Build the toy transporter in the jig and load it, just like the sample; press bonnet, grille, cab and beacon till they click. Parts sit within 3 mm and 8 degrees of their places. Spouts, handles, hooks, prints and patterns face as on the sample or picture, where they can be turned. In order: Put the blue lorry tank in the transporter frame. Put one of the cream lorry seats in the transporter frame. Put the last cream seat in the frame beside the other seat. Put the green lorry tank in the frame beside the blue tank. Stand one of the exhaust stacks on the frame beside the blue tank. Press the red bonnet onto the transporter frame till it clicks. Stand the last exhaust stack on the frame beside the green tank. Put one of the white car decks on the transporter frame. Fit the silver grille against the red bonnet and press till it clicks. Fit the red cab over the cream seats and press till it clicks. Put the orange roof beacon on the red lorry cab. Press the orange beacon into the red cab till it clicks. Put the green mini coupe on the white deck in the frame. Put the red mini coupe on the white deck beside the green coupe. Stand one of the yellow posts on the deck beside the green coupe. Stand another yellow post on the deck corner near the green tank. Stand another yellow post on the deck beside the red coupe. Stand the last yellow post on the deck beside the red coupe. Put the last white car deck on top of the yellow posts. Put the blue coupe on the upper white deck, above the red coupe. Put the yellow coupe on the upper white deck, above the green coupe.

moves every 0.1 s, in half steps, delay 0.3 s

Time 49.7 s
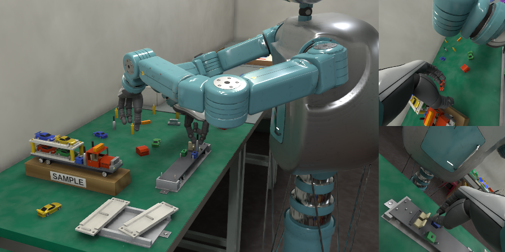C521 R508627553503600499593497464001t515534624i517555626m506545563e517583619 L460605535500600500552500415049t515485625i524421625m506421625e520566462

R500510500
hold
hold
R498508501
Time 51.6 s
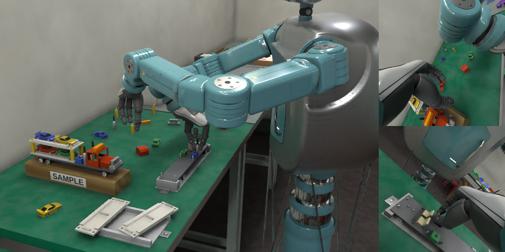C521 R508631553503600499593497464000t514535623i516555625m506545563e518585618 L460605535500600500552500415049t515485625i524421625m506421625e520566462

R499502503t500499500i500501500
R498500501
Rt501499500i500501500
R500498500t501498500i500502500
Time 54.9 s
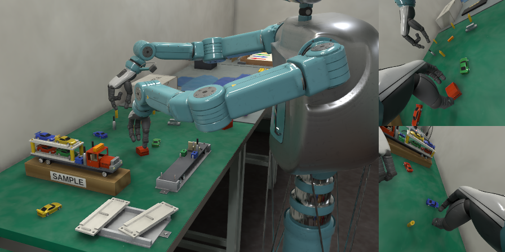C521 R436620620501600499407500463012t515528625i515566626m507544574e524576658 L461634570500600500552500415049t515485625i524421625m506421625e513579490

R498518501
R499508498500500500500
hold
R500500500
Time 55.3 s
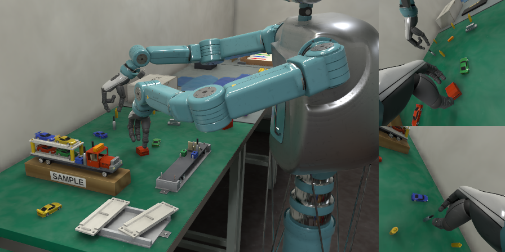C521 R430626626500600500401500486012t515528625i515566626m507544574e522577653 L461634570500600500552500415049t515485625i524421625m506421625e513579490

hold
L500504500
L501510502
L504518502
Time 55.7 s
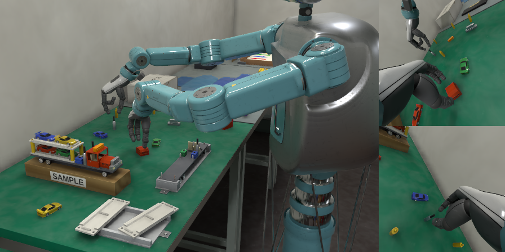C521 R430627626500600500401500486012t515528625i515566626m507544574e522577653 L461634570500600500552500415049t515485625i524421625m506421625e513579490

L507526503
L506528501
L504524502500502500500
L501516502t500493500i500505500m501505500
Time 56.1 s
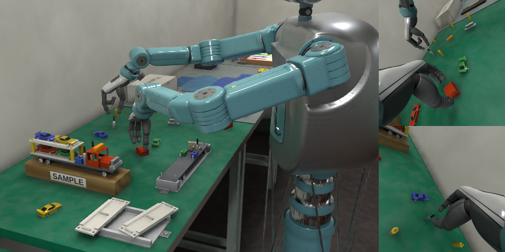C521 R430627626500600500401500486012t515528625i515566626m507544574e522577653 L461637570500600500552500415049t515485625i524421625m506421625e514580490

hold
Lt500494500i500505500m500505500
L500500500t500495500i500505500m500505500
Lt500496500i500505500m500505500
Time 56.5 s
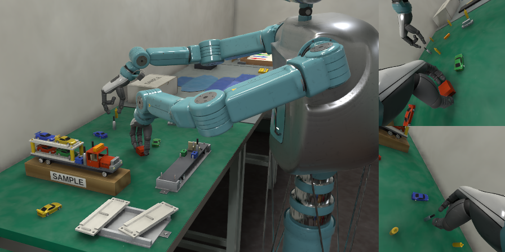C521 R430627626500600500401500486012t515528625i515566626m507544574e522577653 L462641570500600500552500414043t515482625i524423626m506423625e514582491

Lt500500499i500505500m500501500
Lt501493498i499503499m500503499
Lt502480495i499508498m499508497
Lt503469490i498513496m499513495
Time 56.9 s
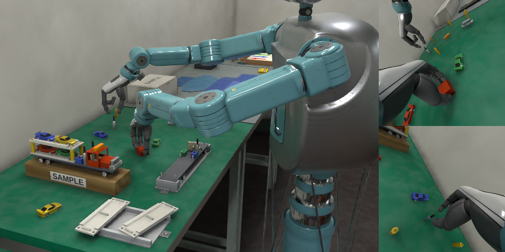C521 R430627626500600500401500486012t515528625i515566626m507544574e522577653 L462641570500600500552500414035t515478625i524428626m507428626e514582491

Lt503468489i498515496m499515495
L502488499i498516496
L507474500500496500500m500515495
L522452500500490500500
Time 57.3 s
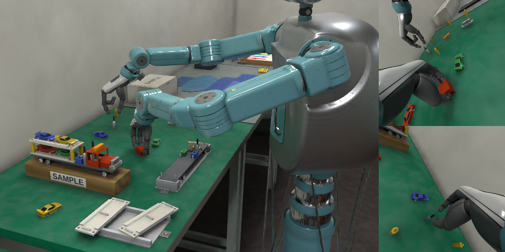C521 R430627626500600500401500486012t515528625i515566626m507544574e522577653 L462641570500600500552500414031t515475624i523429625m506429625e514582491

L540436499500482500500
L568440500500472500500
L594458500499462498500e505490468
L613478499499456498500e508506480
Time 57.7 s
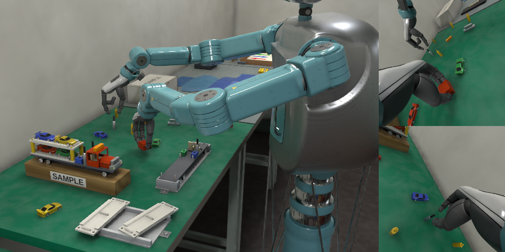C521 R430627626500600500401500486012t515528625i515566626m507544574e522577653 L466632570500600500557500418031t515475624i523429625m507429625e514579486

L621490501500452500500e508522497
L618500500502452499500e507532517
L609502501502456499500e505534533
L587500500499464498500e501528538
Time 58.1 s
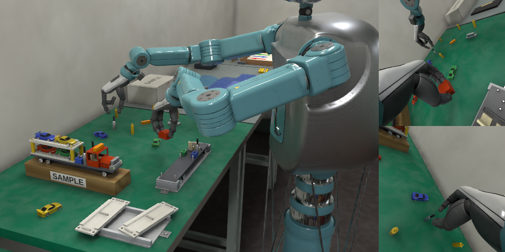C521 R430627626500600500401500486012t515528625i515566626m507544574e522577653 L485626570500600500576500435031t515475624i523429625m507429625e515578482

L562502499499474498500e502522535
L534510501499484498500
L516518502
L506522501
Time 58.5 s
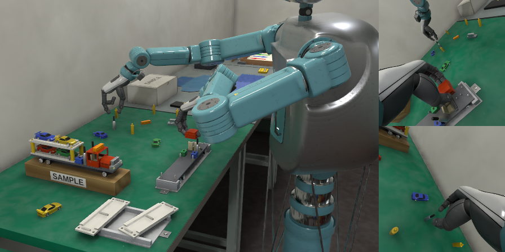C521 R430627626500600500401500486012t515528625i515566626m507544574e522577653 L506626570499600501592501462031t515475624i523429625m507429625e516586488

L503522501
L500514500
hold
hold
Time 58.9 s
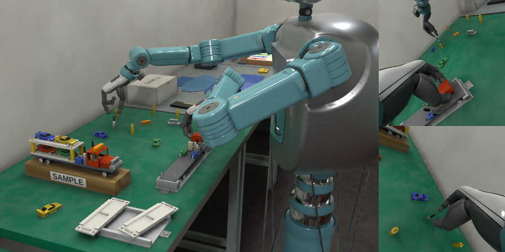C521 R430627626500600500401500486012t515528625i515566626m507544574e522577653 L508629570500600500594500465031t515475624i523429625m507429625e517588489

hold
L500502500
L502504499
L503506501
L503508501
L500508500
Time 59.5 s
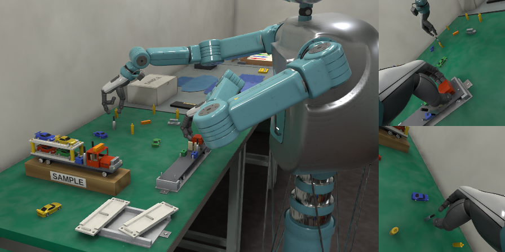C521 R430627626500600500401500486012t515528625i515566626m507544574e522577653 L508631570500600500593500464031t515475624i523429625m507429625e517589489

L500510500
L500510500
L500510500
hold
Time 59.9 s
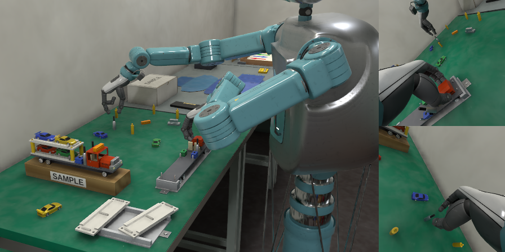C521 R430627626500600500401500486012t515528625i515566626m507544574e522577653 L509632570500600500593500464031t515475624i523429625m507429625e518590489

L500504500
Lt502470490i499516496
hold
hold
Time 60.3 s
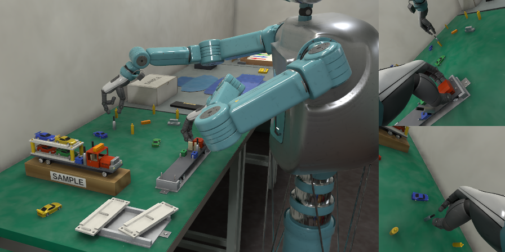C521 R430627626500600500401500486012t515528625i515566626m507544574e522577653 L509634570500600500593501464031t515475624i523429625m507429625e518591488

L500510500
L500516500
L499520498
L501526497
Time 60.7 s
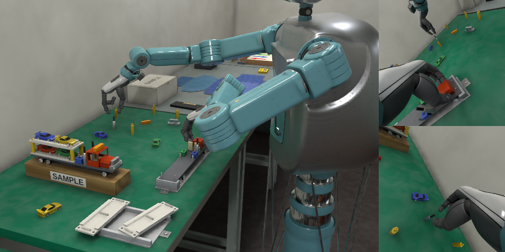C521 R430627626500600500401500486012t515528625i515566626m507544574e522577653 L509634570500600500593501464031t514475624i524429625m507429625e518591489

L501530497t504468489
L501532497
L501534497
L501536497
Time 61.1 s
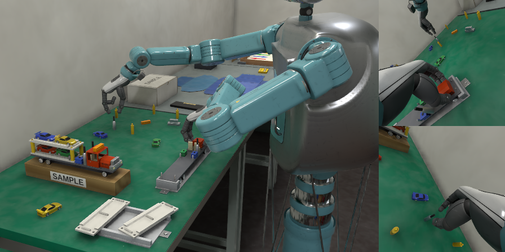C521 R430627626500600500401500486012t515528625i515566626m507544574e522577653 L509635570499600501593501464031t514476624i524430625m507429624e519591488

L501536497
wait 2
R497512499 L501526497t504474492i498511497m499511497
R496522498 L501516497t504478494i499509498m499509498
R496536498 L501508497t503481496i499507499m499507499e498496497
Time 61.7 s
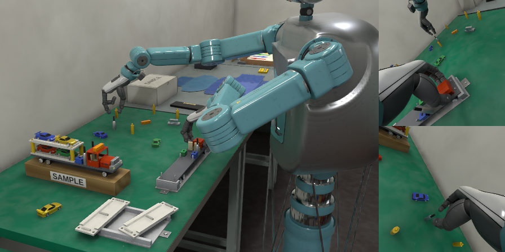C521 R430627626500600500401500486012t515528625i515566626m507544574e522577653 L509635570499600501593502464031t513476624i524431625m507430624e519592488

R498542497 L501502497t502486497i499505499m500505499e498492497
R499540496 L502502499t500495499i500502499m500502499e499496498
R499528498t500504500i500496500 L502502499t500501500i500501500m500500499
R499516498t500506500i501494500 Li500499500
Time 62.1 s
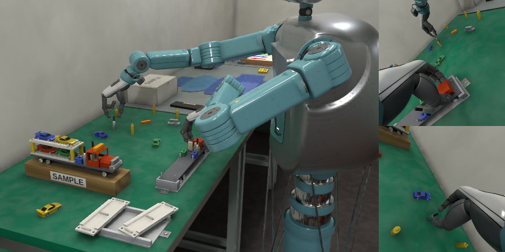C521 R430632625500600500401500486012t515528625i515566626m507544574e522579652 L509634570500600501593501464032t514477624i524430625m506429625e518591488

R500508500i501493500 L500500500t500502500m500499500
Rt500505500i501493500 L500498500t500502500i500498500m500498500
Rt500505500i501493500 L500496500t500504500i500497500m500497500
Rt500503500 L499488498t500503500
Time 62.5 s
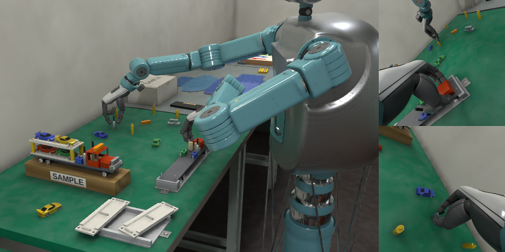C521 R430637625500600500401500486006t515532625i516561626m507544574e522581650 L509634570500600500593500464035t513479624i524428625m506428624e518590489

Rt500504499i500495498 L498476497t501503500i500497500m500497500
Rt501508497i501491496m500500497 L491458487t501507500i500492500m500492501
Rt501512495i501489495 L486444476t501511500i500489500m500489501
Rt501511496i502490496m500500497 L484446472500502500500
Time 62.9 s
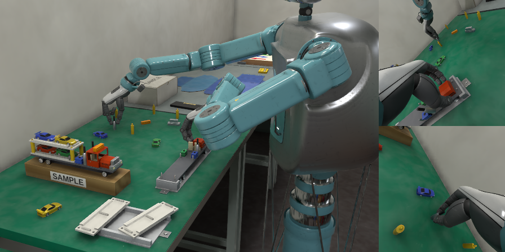C521 R430637625500600500401500486002t515534625i516557627m507544574e522581650 L509632570500600500593500464042t513482624i524425625m506425624e518590489

Rm500500497 L487460477t501505500
Rm500500497 L492478488
Rm500500497
hold
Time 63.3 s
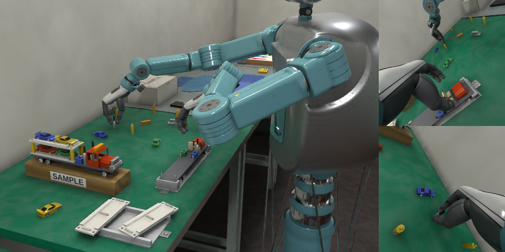C521 R430637625500600500401500486000t515535624i516556625m507544571e522581650 L506622565500600500593500464062t514492624i524415625m506414625e517585485

Rm500500497 L500502500
hold
Rm500500497
hold
Rm500501498
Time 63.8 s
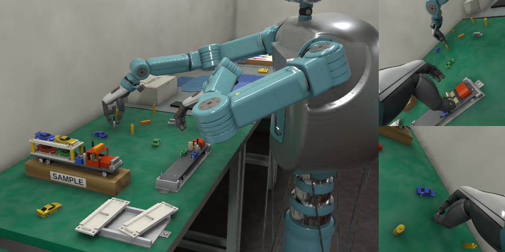C521 R430637625500600500401500486000t515535624i517556625m507544566e522581650 L505620564500600500593500464064t515493624i524414625m506414625e516583483

L500502500
hold
hold
hold
R501486497500498500500 L494490487e497486488
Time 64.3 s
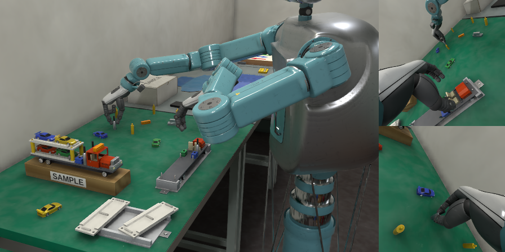C521 R430637625500600500401500486001t515535624i517556625m507545563e522581650 L505621564500600500593500464064t515493624i524414625m506414625e516584483

R504468495500494500500 L484480472e499478469
R517442482500482500500e506476530 L468482445e513476441
R535424467500468500500e510470539 L454492420499502498500
R557430445500450500500 L442498399
R573450429500434500500 L433500386500502500500
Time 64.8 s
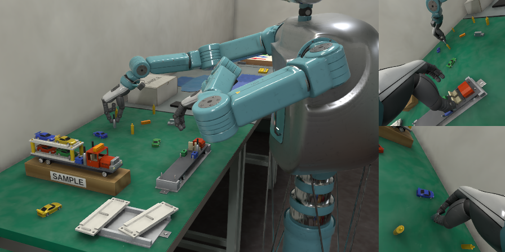C521 R430634624500600500401500484001t515535624i517556625m507545563e522581651 L504619562500600500593500464064t515493624i524414625m506414625e516581480

R582474418499426498500 L429500379
R588490412499424498500 L429500379500502500500
R591500410499422498500 L429500379
R591500410499422498500 L429500379e555468442
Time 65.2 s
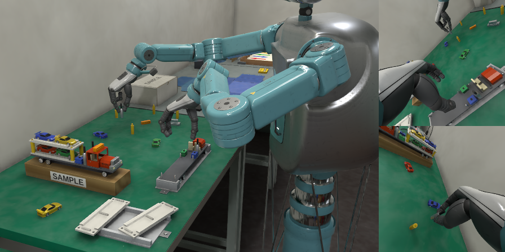C521 R441621614499600500412500452001t515535624i517556625m507545563e525577659 L492618542500600500593500462064t515493624i524414625m506413625e525576460

R591500410499422498500t502510497m500500499 L429500379498502501500
R591502410499422498500 L430500381
R590502408499422498500e480506460 L430500381
R590500408500422500500 L430504381500502500500
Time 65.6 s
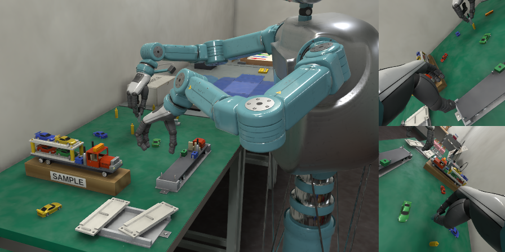C521 R459619596500600500450500414001t515535624i517556625m507545563e526579660 L478617517501600500592499461064t515493624i524414625m506413625e538571444

R590500411500424500500 L431516383
R588500412499424498500 L435532389
R581500419499430498500 L447552410498502501500
R570502432499438498500 L460564433
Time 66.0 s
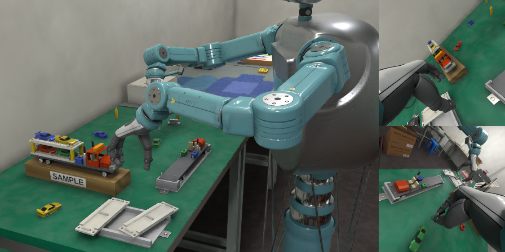C521 R478620577499600500503500400001t515535624i517556625m507545562e523581652 L463618492501600500592499460064t515493624i524414625m506413625e543568439

R550512452500454500500 L478556460
R529524471500470500500 L489538481
R513528487502486499500 L497518495
R505526497
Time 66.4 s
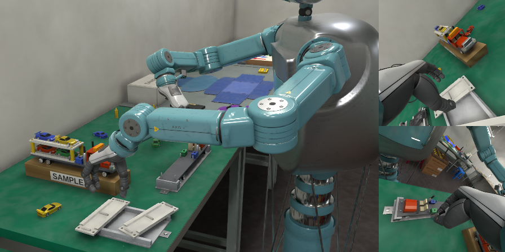C521 R495620561500600500551500414001t515535624i517556625m507545562e518582638 L451627473501600500591499459064t515493624i524414625m506413625e541571442

R500518500500500500500
hold
hold
hold
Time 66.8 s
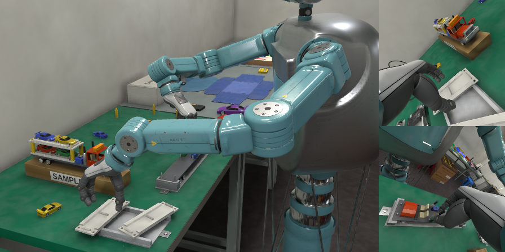C521 R499625557500600500563500422001t515535624i517556625m507545562e518584632 L450632470500600500591500459064t515493624i524414625m506413625e540573443

R500500500499500498500
R498502501498500497500
R497506502497500495500
R498510501
R500510500t503510497
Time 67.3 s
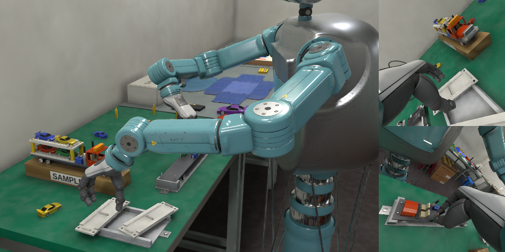C521 R498626557501600500563499422001t515535624i517556625m507545562e518585632 L450632470500600500591500459064t515493624i524414625m506413625e540573443

R502510499
R500510500
R500510500
R500508500
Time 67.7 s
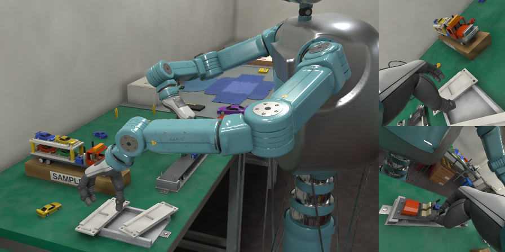C521 R498628557502600498563497422001t516535624i517556625m507545562e519586632 L450632470500600500591500459064t515493624i524414625m506413625e540573443

hold
hold
hold
R501508502t502516494i502485494m500500501
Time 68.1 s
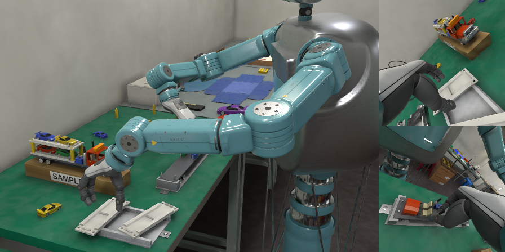C521 R498629557502600498563497422001t516535624i517556625m507545562e519586632 L450632470500600500591500459064t515493624i524414625m506413625e540573443

R501512502t502521492i503480491
R498514501t503521492
R498514501i503479491e500496500
R500514500i501479490m500500499e500498500
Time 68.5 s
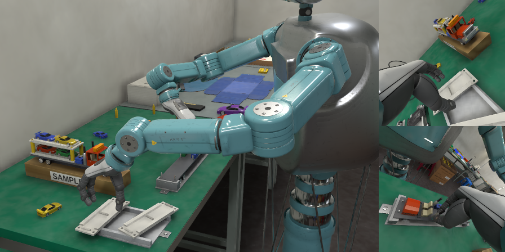C521 R498629557502600498563497422000t516535624i516556625m507545563e519587632 L450632470500600500591500459064t515493624i524414625m506413625e540573443

R499514503
R499516503
R498518501
hold
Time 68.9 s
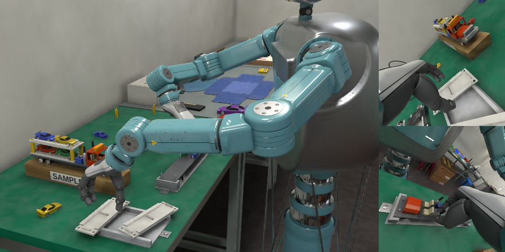C521 R498631557502600498563497422000t515536624i516555625m507545563e519586632 L450632470500600500591500459064t515493624i524414625m506413625e540573443

hold
R499510503t503522491i504478490 L497508499
R499502503t502518494i503482493 L497516499
R498502501t501506498i501494498 L496524501500502500500
R498502501t501499500i500500499 L496526501
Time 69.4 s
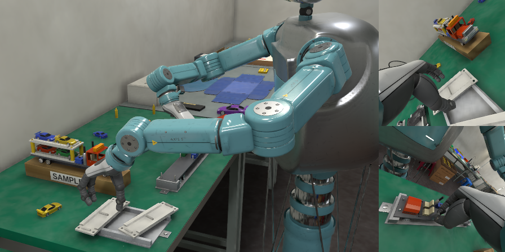C521 R498631557502600498563497422000t514536624i516555625m507545562e519587632 L450632470500600500591500459064t515493624i524414625m506413625e540573443

R500500500t501498500i500501500 L497524499
Rt501498500i500501500 L500520500t500495500i500504500m500503500
R500498500t501498500i500502500 L500512500t500493500i500506500m500505500
R500496500t501497500i500503500 Li500506500m500505500
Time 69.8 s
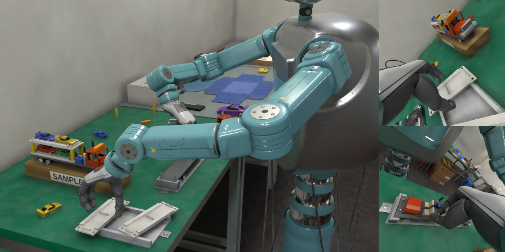C521 R498631557502600498563497422002t514534624i516557625m507545562e519587632 L449637470500600500591500458064t515493624i524414625m506413625e539575444

R500484500502500503500 Lt500495500i500505500m500505500
R500470500503500505500t500499500i499503500m500500502 Lt500496500i500505500m500505500
R501446504502504503500i499503500m500499507 Lt500501500i500500501m500505500
R499424510501508502500t500498501i499504500m500499505 Lt500501500m500501500
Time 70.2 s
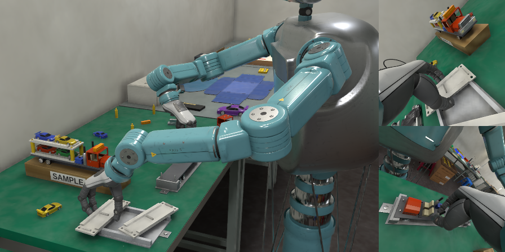C521 R498630557502600499563497422006t515531624i516559625m507545562e519586632 L449639470500600500591500458052t515487624i524420625m506418625e539576445

R497412517500512500500t501492501i500509500m499499507 Lt501490499i499504499m500503499
R496414519500514500500t501487500i500513500m499500505 Lt501478497i499510498m500507498
R497436521500516500500m500500505e496468529 Lt502472495i499513498m500512497
R498464518499514498500t500494500m500500502
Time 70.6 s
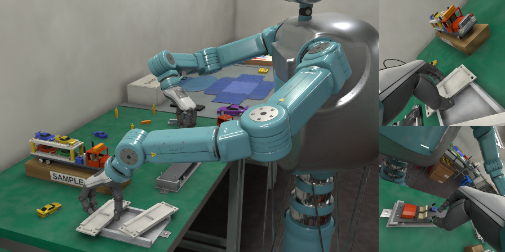C521 R498615559500600500559500419012t515528625i515565625m507544569e517580635 L449639470500600500591500458050t515486624i524421626m506422625e539576445

R499494513499510498500m500500502 Lt502473494i499515498m499514497
R500512507500506500500 Lt502474494
hold
R499506503502502499500
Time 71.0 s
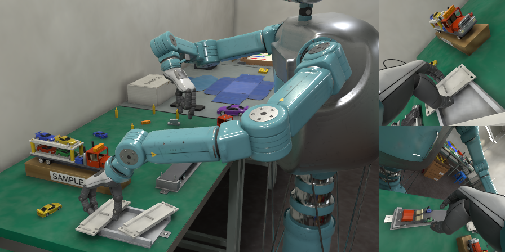C521 R498606562500600500551500414027t515518624i515576625m506544573e517576640 L449639470500600500591500458047t515484624i524422625m507422625e539576445

hold
R500500500500500500500
hold
L501494502e496490498
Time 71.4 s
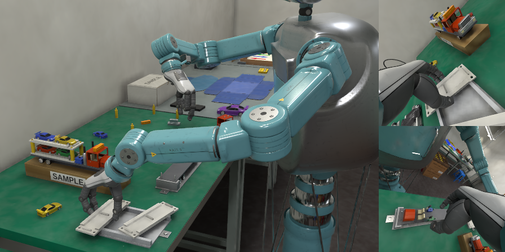C521 R498608563500600500549500413028t515517625i515576625m506544574e518577641 L449639470500600500591500458046t515484624i524422625m506422625e539576445

L502480503
L509456513
L524436532
L542434559500498500500
L560454582
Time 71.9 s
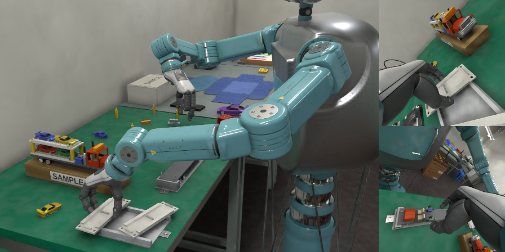C521 R498608563500600500549500413028t515517625i515576625m506544574e518577641 L450637471500600500591500458046t515484624i524422625m506422625e539574444

L574478600502498499500
L581492610502496499500
L583498613
L584500615502498499500
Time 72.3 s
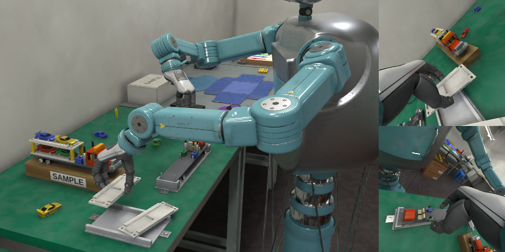C521 R498608563500600500549500413028t515517625i515576625m506544574e518577641 L458626482500600499591500459046t515484624i524422625m506422625e544570440

L581500614502498499500e476516521
L580500612502496499500e465520531
L572506601e461528536
L561518580500498500500e465534538
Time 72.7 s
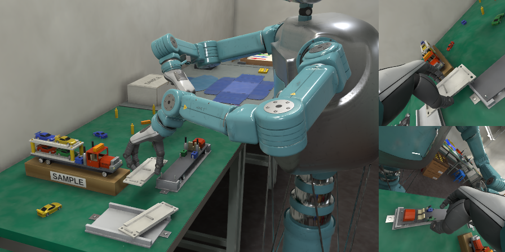C521 R498608563500600500549500413028t515517625i515576625m506544574e518577641 L475625505500600500592500461046t515484624i524422625m506422625e544572440

L541526554
L523528530
L509524513
L502512503
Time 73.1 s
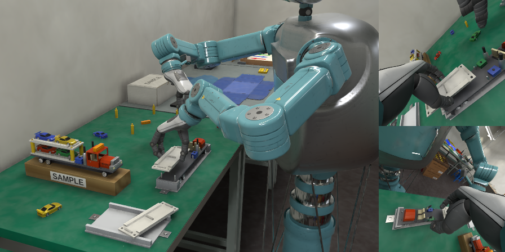C521 R498608563500600500549500413028t515517625i515576625m506544574e517577641 L490626525500600500593500463046t515484624i524422625m506422625e537577446

L500502500502500499500
Lt501473494i499514498
hold
hold
